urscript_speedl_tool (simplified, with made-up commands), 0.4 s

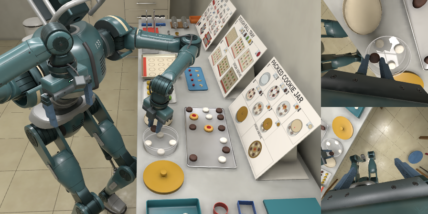R -232 490 629, 0 100 0, -60 0 -80, 110. L -12 745 862, -12 98 13, 73 18 -66, 29. Base. Camera 821, 1 60 80, 100 -1 0

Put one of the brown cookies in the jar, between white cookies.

right: speedl(in_tool([0.000, 0.000, 0.000, 0.00, 0.00, 0.00]), a=5)
right: rq_move(0)
left: speedl(in_tool([-0.006, 0.012, 0.078, 0.02, -0.02, 0.00]), a=5)
left: rq_move(191)
set_base([0.000, 0.000, 0.000])
